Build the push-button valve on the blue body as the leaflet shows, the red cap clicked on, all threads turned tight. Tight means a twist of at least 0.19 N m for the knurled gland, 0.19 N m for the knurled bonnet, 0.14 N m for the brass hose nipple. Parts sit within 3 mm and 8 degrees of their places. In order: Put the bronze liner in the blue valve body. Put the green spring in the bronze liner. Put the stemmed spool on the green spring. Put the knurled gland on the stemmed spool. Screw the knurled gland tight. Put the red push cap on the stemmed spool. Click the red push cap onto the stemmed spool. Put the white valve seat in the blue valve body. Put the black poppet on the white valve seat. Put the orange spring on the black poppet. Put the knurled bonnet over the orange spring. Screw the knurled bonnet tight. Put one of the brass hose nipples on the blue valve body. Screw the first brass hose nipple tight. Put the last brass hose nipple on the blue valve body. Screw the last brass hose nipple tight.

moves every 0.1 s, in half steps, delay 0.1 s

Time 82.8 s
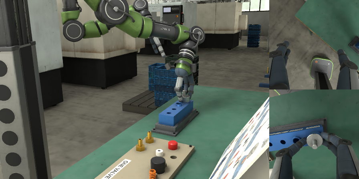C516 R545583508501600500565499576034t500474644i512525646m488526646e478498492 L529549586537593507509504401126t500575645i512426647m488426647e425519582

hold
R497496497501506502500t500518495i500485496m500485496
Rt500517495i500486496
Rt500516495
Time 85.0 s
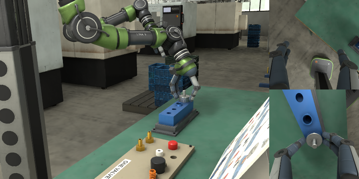C516 R546582508499600500415499553044t500469645i512530646m488531646e451514483 L529549586537593507509504401126t500575645i512426647m488426647e425519582

R500498500501378497500
R500498500501408497500
R501498497501448497500
hold
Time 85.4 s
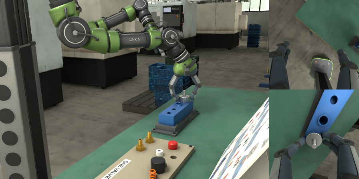C516 R546582508500600500401500489045t500469645i512530646m488531646e447516479 L529549586537593507509504401126t500575645i512426647m488426647e425519582

hold
hold
Ri500499500
R496500499t500504500i500495500m500495500
R496500499500502500500
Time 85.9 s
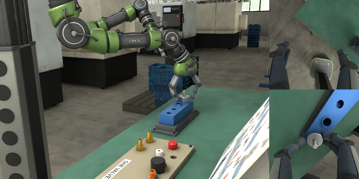C516 R546582508500600500401500485045t500469645i512530646m488531646e447516478 L529549586537593507509504401126t500575645i512426647m488426647e425519582

R496500499500512500500
R497498499500526500500t500502500
R497498499500558500500t500513497i500490498m500491498
R497500499500588500500t500523492i500483495m500484495
